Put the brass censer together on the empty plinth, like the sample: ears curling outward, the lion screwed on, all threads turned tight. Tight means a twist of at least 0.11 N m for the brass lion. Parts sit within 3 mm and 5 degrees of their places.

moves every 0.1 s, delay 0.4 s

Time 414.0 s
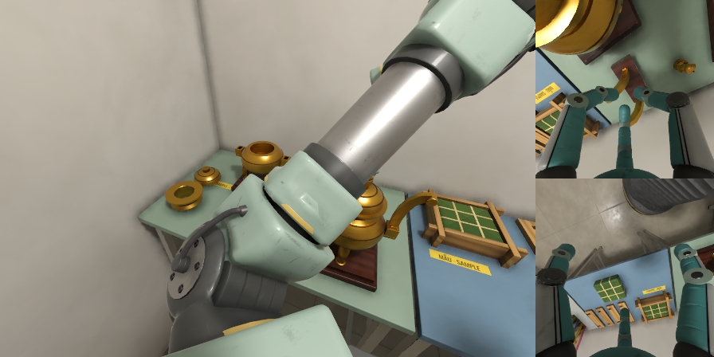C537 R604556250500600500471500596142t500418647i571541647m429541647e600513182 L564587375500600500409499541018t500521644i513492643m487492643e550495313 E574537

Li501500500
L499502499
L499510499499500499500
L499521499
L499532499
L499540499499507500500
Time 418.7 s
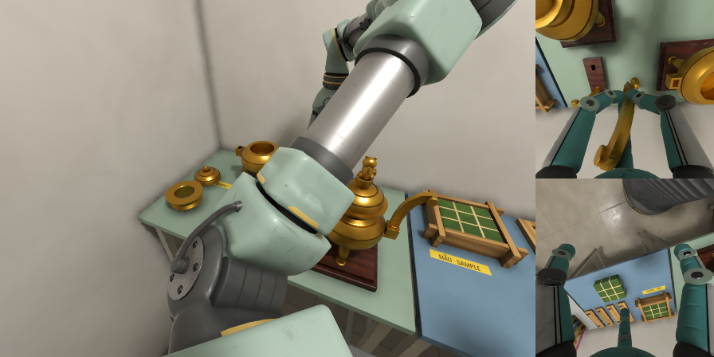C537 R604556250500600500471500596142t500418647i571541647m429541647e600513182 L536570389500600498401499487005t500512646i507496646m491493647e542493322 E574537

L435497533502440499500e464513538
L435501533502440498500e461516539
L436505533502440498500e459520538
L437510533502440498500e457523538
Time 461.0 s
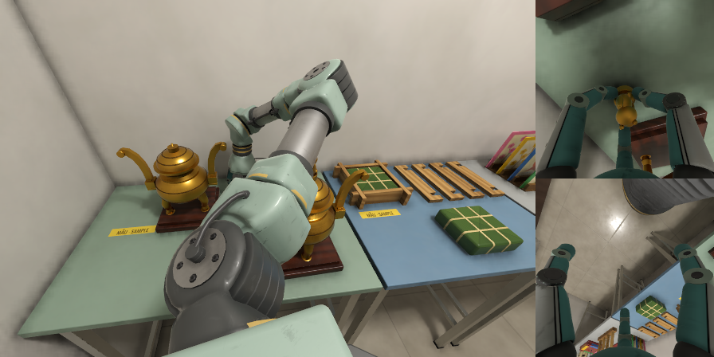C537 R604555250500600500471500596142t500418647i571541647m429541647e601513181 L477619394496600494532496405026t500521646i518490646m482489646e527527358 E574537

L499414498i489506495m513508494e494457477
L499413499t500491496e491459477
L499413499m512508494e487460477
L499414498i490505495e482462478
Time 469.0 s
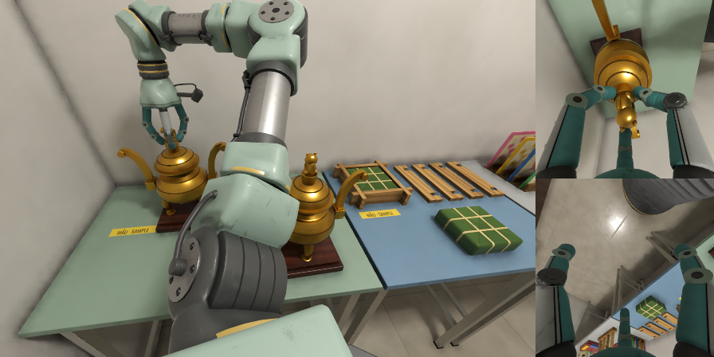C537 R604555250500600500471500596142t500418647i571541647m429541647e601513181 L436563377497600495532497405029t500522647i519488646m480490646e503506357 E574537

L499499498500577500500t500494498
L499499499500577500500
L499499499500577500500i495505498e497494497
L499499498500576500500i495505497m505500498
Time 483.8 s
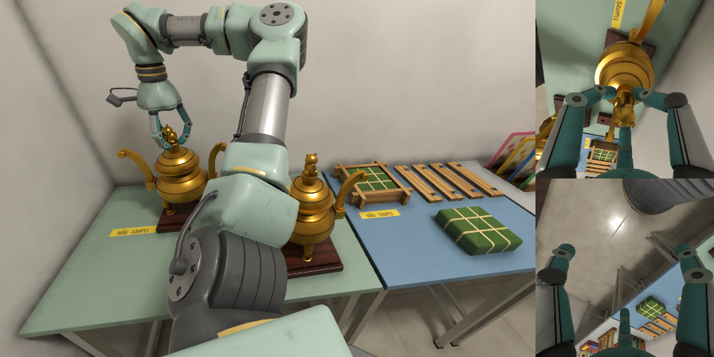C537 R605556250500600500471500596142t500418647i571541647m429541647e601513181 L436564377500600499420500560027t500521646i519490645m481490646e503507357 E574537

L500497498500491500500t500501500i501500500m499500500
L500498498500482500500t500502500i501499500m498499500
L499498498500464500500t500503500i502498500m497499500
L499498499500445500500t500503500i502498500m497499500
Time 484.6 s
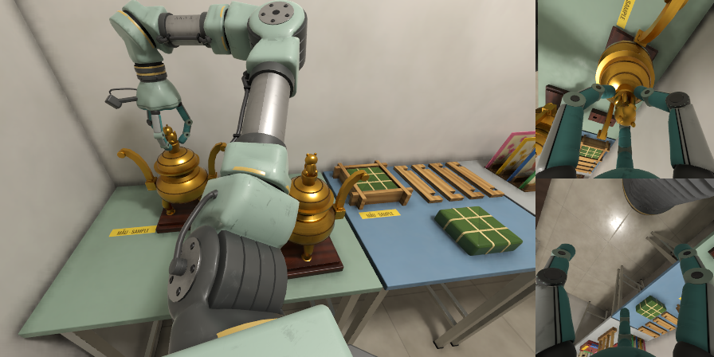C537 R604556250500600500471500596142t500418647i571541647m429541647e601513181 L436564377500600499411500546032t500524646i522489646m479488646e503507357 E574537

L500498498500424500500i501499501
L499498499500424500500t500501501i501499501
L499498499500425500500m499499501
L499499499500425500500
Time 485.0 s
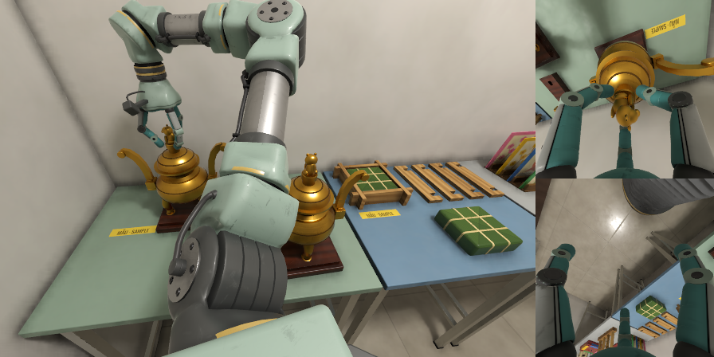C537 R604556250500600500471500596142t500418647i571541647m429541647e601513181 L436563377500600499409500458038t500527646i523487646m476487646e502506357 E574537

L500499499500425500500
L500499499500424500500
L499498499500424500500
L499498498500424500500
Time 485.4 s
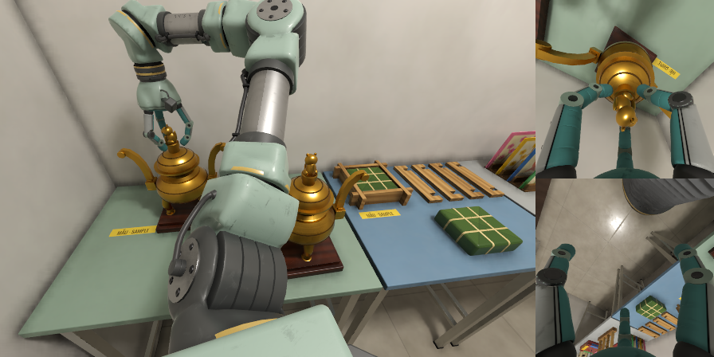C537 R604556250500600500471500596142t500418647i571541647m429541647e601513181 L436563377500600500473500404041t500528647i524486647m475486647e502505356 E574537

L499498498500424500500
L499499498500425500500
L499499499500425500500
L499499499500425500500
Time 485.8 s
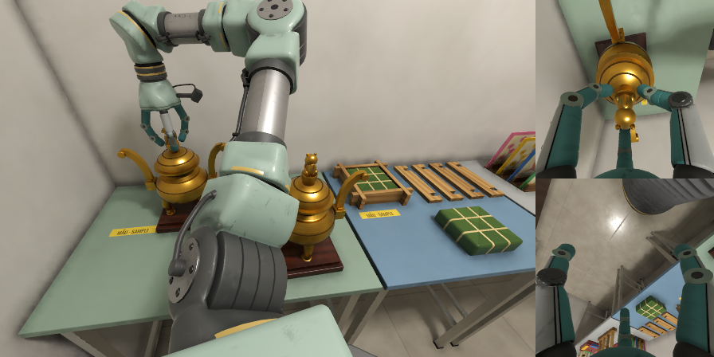C537 R604556250500600500471500596142t500418647i571541647m429541647e601513181 L436564377500600500546500411041t500528647i524486647m475486647e502505356 E574537

L499498499500424500500
L499498499500424500500
L500498498500424500500
L500499498500424500500
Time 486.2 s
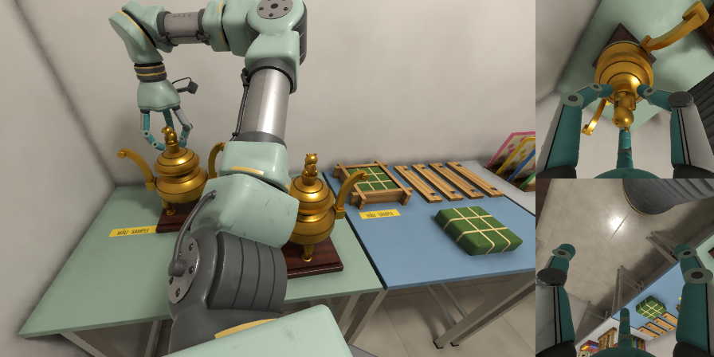C537 R604556250500600500471500596142t500418647i571541647m429541647e601513181 L436563377500600500597500478041t500528647i524486647m475486647e502505356 E574537

L500499498500424500500
L499499499500428500500
L499499499500449500500
L499498499500472500500
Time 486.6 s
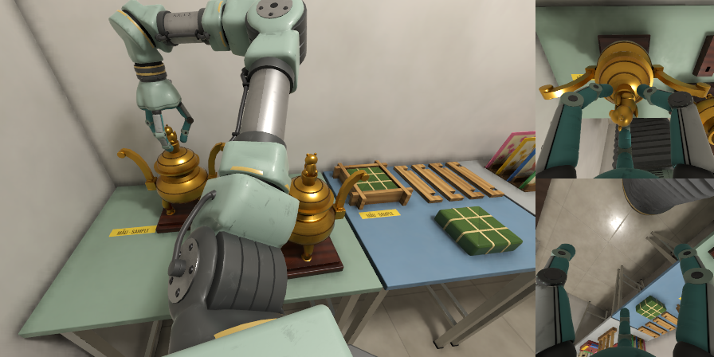C537 R604556250500600500471500596142t500418647i571541647m429541647e601513181 L436563377500600500580500560041t500528647i524486647m475486647e502504356 E574537

hold
hold
hold
hold
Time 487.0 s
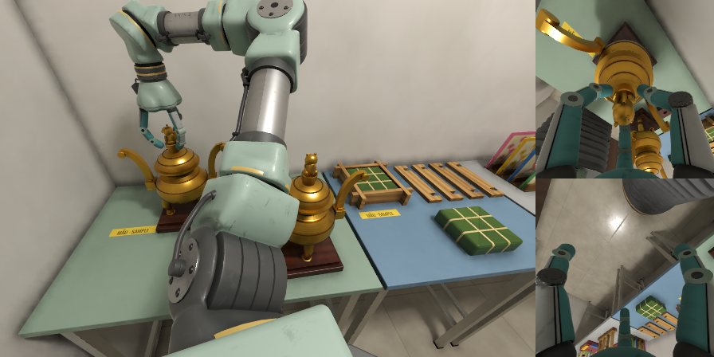C537 R604556250500600500471500596142t500418647i571541647m429541647e601513181 L436563377500600500512500599041t500528647i524486647m475486647e502504356 E574537

L499499499500502500500t500494500i495503500m505503500
L499499499500504500500
L499499499500507500500t500495500m505503500
L499499498500512500500t500495498i494503497m507504497
L499500498500531500500t500493497i491505496m509505496
L499500498500552500500t500496498i495503498m505502498
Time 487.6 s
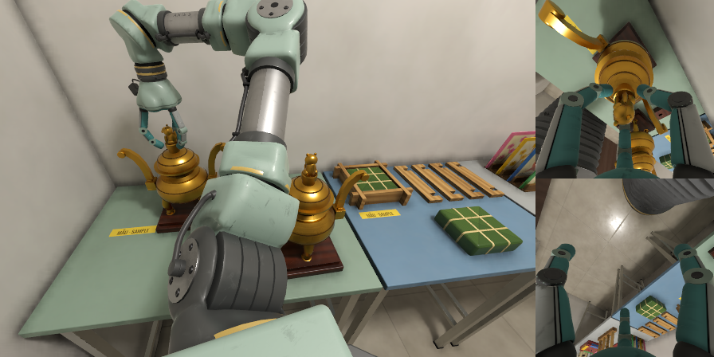C537 R604556250500600500471500596142t500418647i571541647m429541647e601513181 L436563377500600500504500600039t500527647i524487647m476486647e502504356 E574537

L499500499500568500500
L499500499500574500500i496504498m505501498
L499500499500576500500t500495498i494505497m507502497
L499500499500577500500t500494498i493506497m509503497
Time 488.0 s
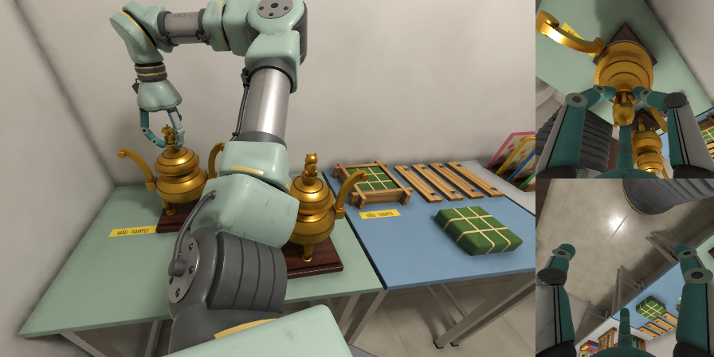C537 R604556250500600500471500596142t500418647i571541647m429541647e601513181 L436564377500600500518500598028t500522646i519488646m481490646e502505356 E574537

L499499499500577500500t500493497i492507496m510504496
L499499499500577499500t500492497i491507496
L499499499500577499500m510504496
L499499499500577499500
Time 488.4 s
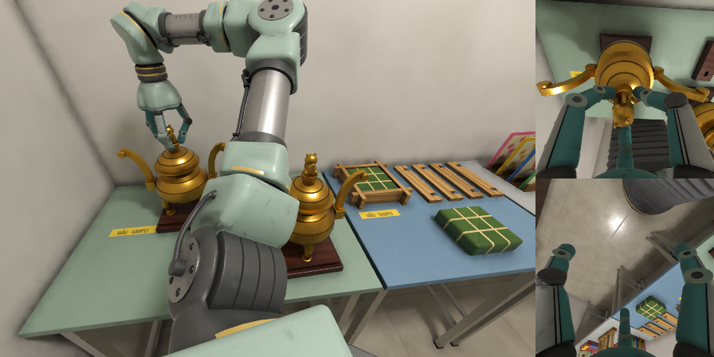C537 R604556250500600500471500596142t500418647i571541647m429541647e601513181 L436564377500600500576500564028t500522646i519488646m480490646e503505356 E574537

L499499499501577500500
L499499499501577500500
L499499499500577500500
L499499499500577500500
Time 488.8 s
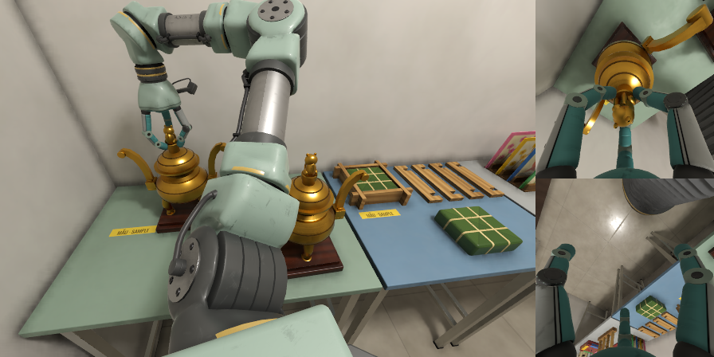C537 R604556250500600500471500596142t500418647i571541647m429541647e601513181 L436564377500600500598500482028t500522646i519489646m481490646e502506356 E574537

L499499499500577500500e501500500
L499499499500577500500
L500499499500577500500
L500499499500578500500
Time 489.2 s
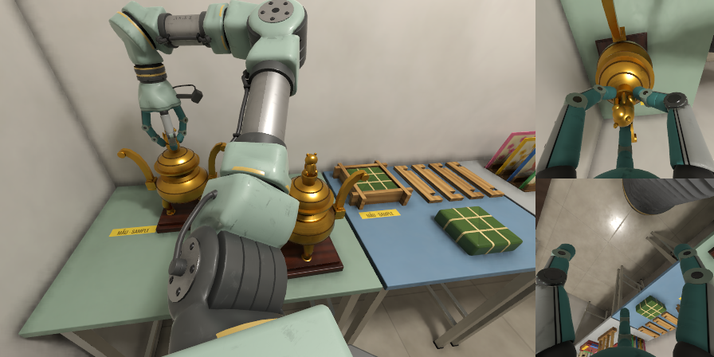C537 R604556250500600500471500596142t500418647i571541647m429541647e601513182 L436564377500600500539500408028t500522646i519489646m481490646e502506357 E574537

L500499499500578500500t500493497i492507496m510503496
L499499499500577500500
L499499498500577500500
L499499498500574500500
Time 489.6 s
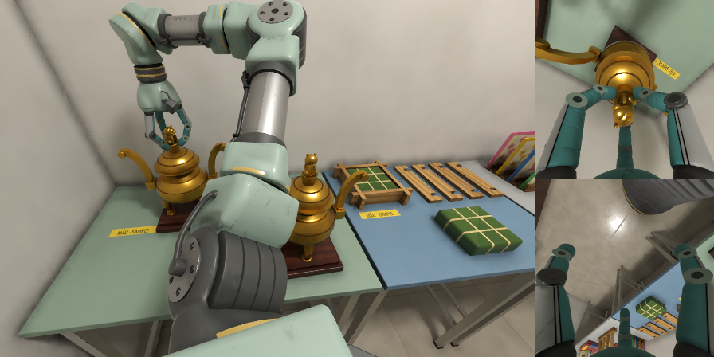C537 R604556250500600500471500596142t500418647i571541647m429541647e601513181 L436564377500600500454500411028t500522646i519489646m481490646e502506357 E574537

L500499498500558500500
L499499498500539500500
L499499498500525500500t500492497i491507495
L499499498500519500500
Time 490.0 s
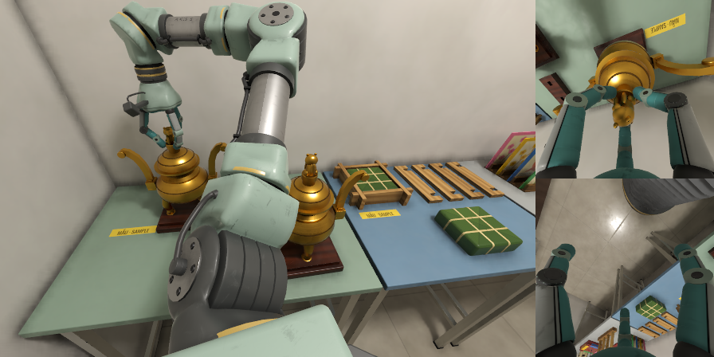C537 R605556250500600500471500596142t500418647i571541647m429541647e601513181 L436564377500600500402500479028t500522646i519489646m481490646e502507357 E574537

L499499498500517500500
L499499499500516500500
L499499499500516500500i490508496m511504496
L500500499501516499500i490508495e503511505
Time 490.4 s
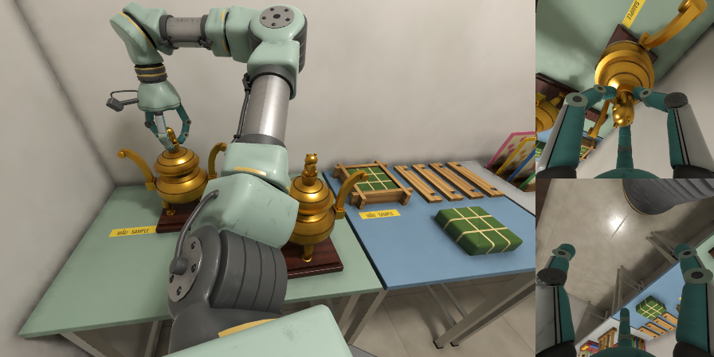C537 R604556250500600500471500596142t500418647i571541647m429541647e601513181 L436564377500600500406500534028t500522646i519489646m481490646e503508358 E574537

L500500499501516499500e502535517
L499499498500512500500m510504496e501541520
hold
Li490506496m509503496
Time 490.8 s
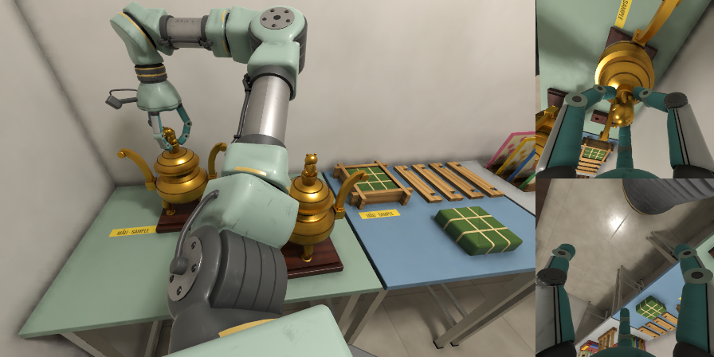C537 R604556250500600500471500596142t500418647i571541647m429541647e601513181 L436564377500600499414500552027t500522646i519489646m481489646e503508358 E574537

Lt500493497
Lm508504497
hold
Lm509504496
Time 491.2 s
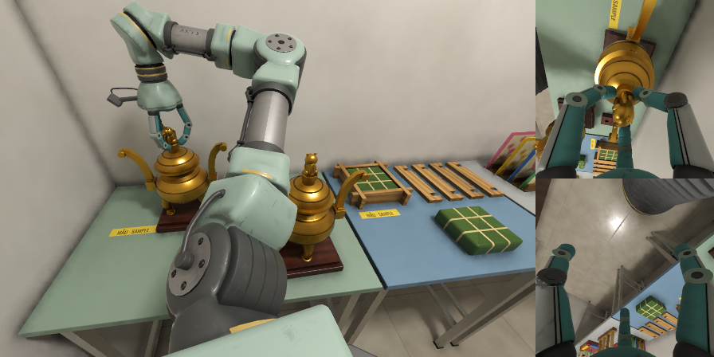C537 R604556250500600500471500596142t500418647i571541647m429541647e601513181 L436564377500600499423500564027t500522646i520490646m482490646e503518363 E574537

Lt500496499i495504498m505502498
L499498499501498500500t500499500i499500500m501500500
L499497499501494500500t500501500i501499500m499499500
L499497499500488500500t500503500i502499500m498499500
L499498499500475500500t500504500i503498500m497498500
L499498499500456500500m497499500
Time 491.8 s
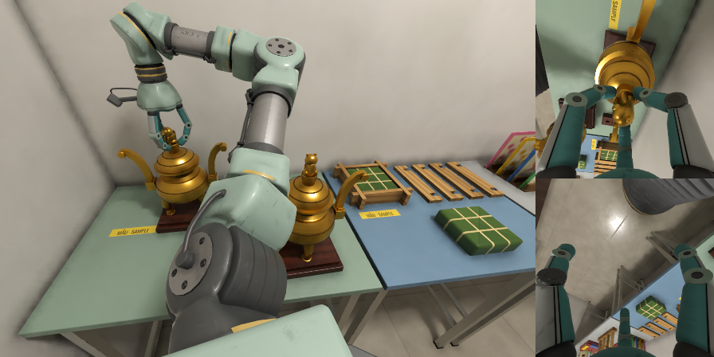C537 R604556250500600500471500596142t500418647i571541647m429541647e601513181 L436564377500600499423500564028t500522646i520489646m482489646e502519363 E574537

L500499498500439500500t500502500m497498500
L500499498500429500500t500502500i501499500m497499500
L500499498500426500500i501499500m498499500
L499498499500425500500
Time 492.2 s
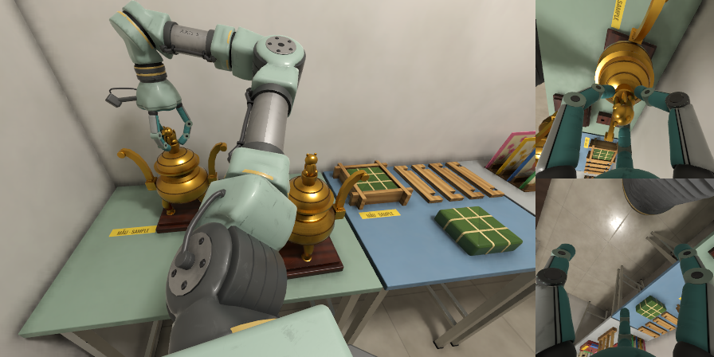C537 R604556250500600500471500596142t500418647i571541647m429541647e601513181 L436564377500600500416500555033t500525646i522488646m480488646e503518363 E574537

L499498499500424500500
L499498498500424500500
L499499498501424500500
L500499498501425500500
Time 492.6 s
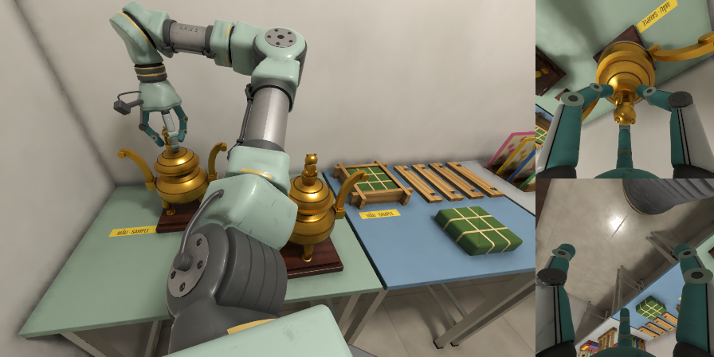C537 R604556250500600500471500596142t500418647i571541647m429541647e601513181 L436564377500600500401500484039t500528646i524486647m476486646e503515361 E574537

L500499499500425500500
L499498499500425499500
L499498499500424499500
L499498498500424500500
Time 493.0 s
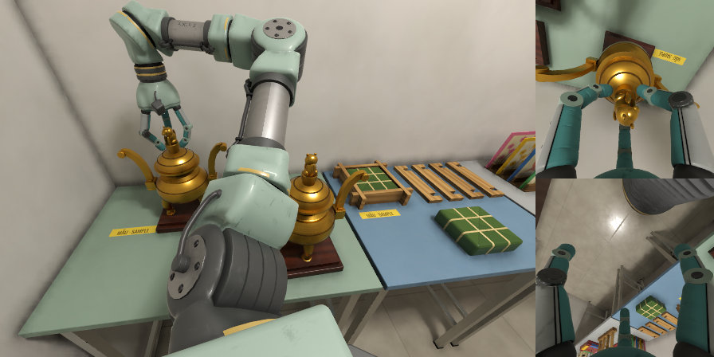C537 R604556250500600500471500596142t500418647i571541647m429541647e601513181 L436564377500600500448500414040t500528646i524486647m476486646e503512360 E574537

L499499498500424500500
L499499498500425500500
L499499499500425500500
L499498499500425500500
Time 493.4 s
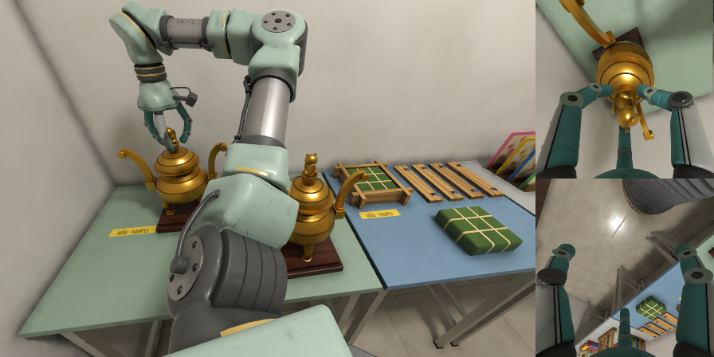C537 R604556250500600500471500596142t500418647i571541647m429541647e601513181 L436564377501600500531500405040t500528646i524486647m476486646e503509358 E574537

L500498499500424500500
L500499498500424500500
L500499499500424500500
L499499499500424500500
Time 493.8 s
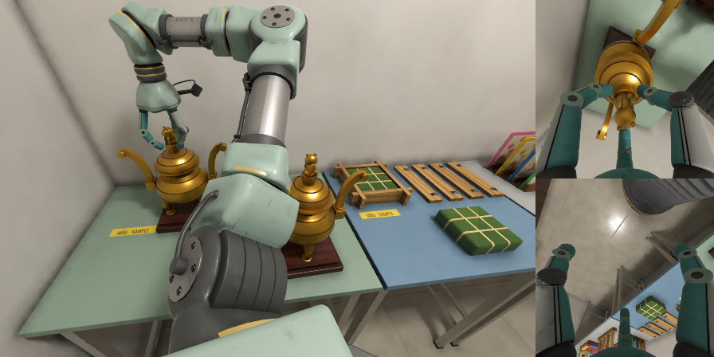C537 R604556250500600500471500596142t500418647i571541647m429541647e601513181 L436564377500600500593500462040t500528646i524486647m476486646e503508358 E574537

L499498499500425500500
L499498498500425500500
L499498498500436500500
L499499499500458500500
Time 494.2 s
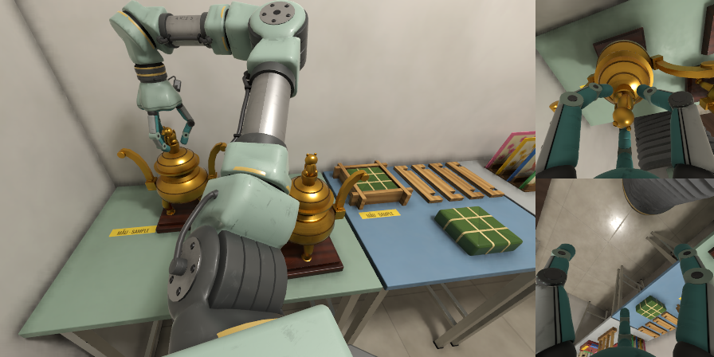C537 R604556250500600500471500596142t500418647i571541647m429541647e601513181 L436564377500600500589500546040t500528646i524486647m476486646e503507357 E574537

L499499499500480500500
hold
hold
hold
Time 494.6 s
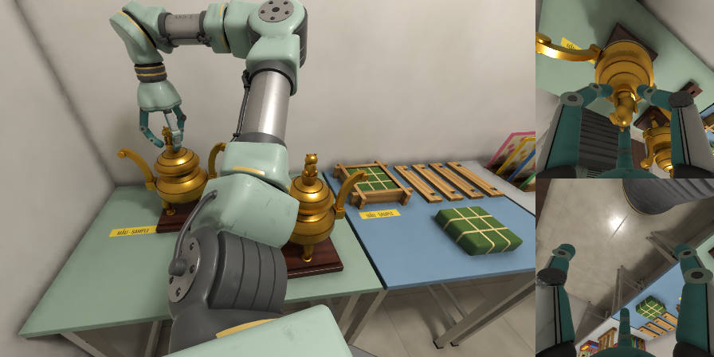C537 R604556250500600500471500596142t500418647i571541647m429541647e601513181 L436564377500600500524500597040t500528646i524486647m476486646e503506356 E574537

L499498498501502500500t500497500i497502500m503502500
L499498499501504500500t500495500i496502500m504502500
L499498499500506500500i496502500m504502500
L500498499500512500500t500495500i496502500m504502500
L500500499500531500500t500496500i496502500m504503500
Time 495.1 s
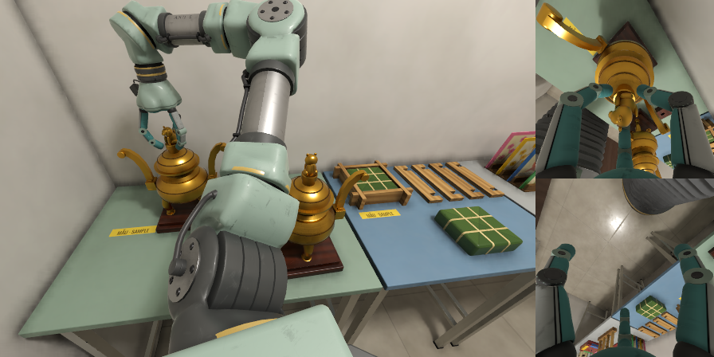C537 R604556250500600500471500596142t500418647i571541647m429541647e601513181 L436564377500600500507500600040t500528646i524486647m476486646e502506356 E574537

L499500499500552500500t500498499i496503498m504503498
L499501499500568500500t500490496i486509493m514508493
L499500499500575500500t500483491i478514486m523512486
L499500500500577500500i478514487
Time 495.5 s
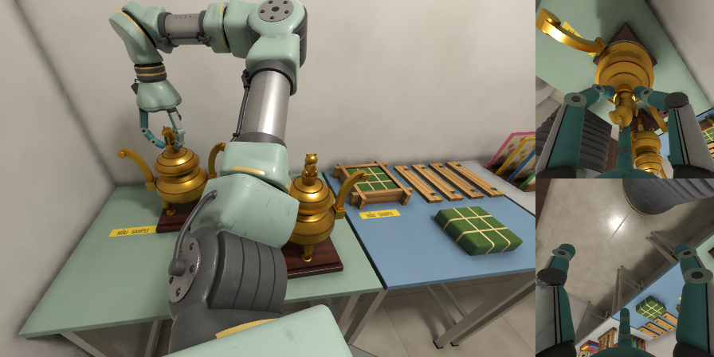C537 R604556250500600500471500596142t500418647i571541647m429541647e601513181 L436564377500600500513500599031t500523646i521488647m479488647e502506356 E574537

L499499500500578500500m523512487
L499499500500577500500t500482491i478515486m524514486
L499499499501577500500i477516485m525514485e502507503
L499501499501577500500t500481490m525514484
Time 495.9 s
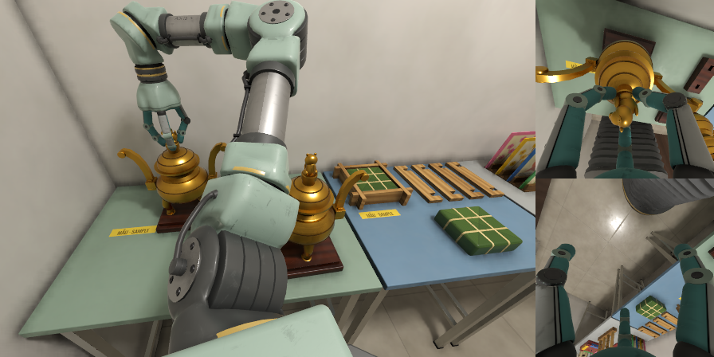C537 R604556250500600500471500596142t500418647i571541647m429541647e601513181 L436564377500600500571500570027t500521646i518488646m481489646e503506357 E574537

L499502499500578500500
L499504499500578500500i477516485m525514485
L499505499500578500500
L499505499500577500500i476517484m525514484
